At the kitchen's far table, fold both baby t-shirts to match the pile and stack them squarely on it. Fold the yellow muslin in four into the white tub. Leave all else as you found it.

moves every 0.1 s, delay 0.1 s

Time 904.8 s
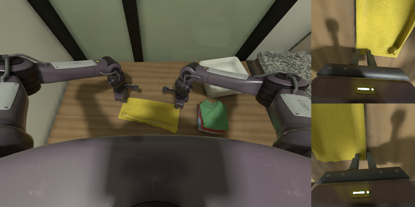C564 R531681330500600498518502598023e588581295 L450681340500600500483500402022e404569299 E500564

hold
hold
hold
R500500499 L500500499
R500502499 L500501499
R500503499 L501502499
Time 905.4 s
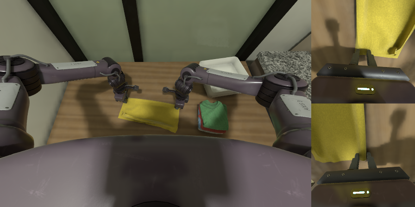C564 R531681330500600498518501598023e588581295 L450681340500600500483500402022e404569299 E500564

R500503499500500500497 L500502499
R500502499500500500508 L500502499
R500503498 L500502499
L500503499
hold
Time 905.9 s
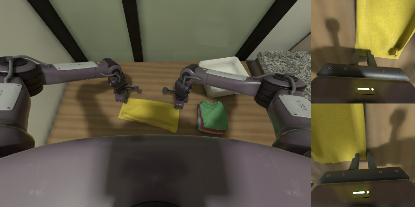C564 R530682330500600498518502598023e587582295 L450682341500600500483500402022e404570300 E500564

hold
hold
L500502499
hold
hold
R500503499500500500495 L500502499500500500495
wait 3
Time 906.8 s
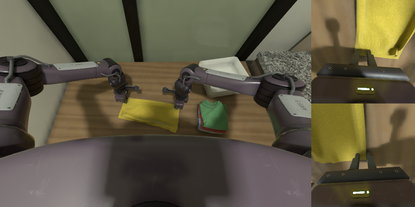C564 R530682330500600498518502598018e587582296 L450682341500600500482500402021e405570300 E500564

R501502499
hold
R501503499500500500495 L500502499500500500494
hold
R500503499500500500495 L500501498500500500497
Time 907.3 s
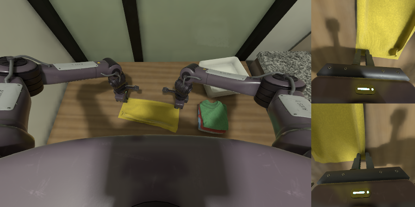C564 R530682330500600498518502598014e587582296 L450682341500600500482500402012e405570300 E500564

hold
R500502498 L500502499500500500497
hold
R500503498500500500497
R500503498500500500497
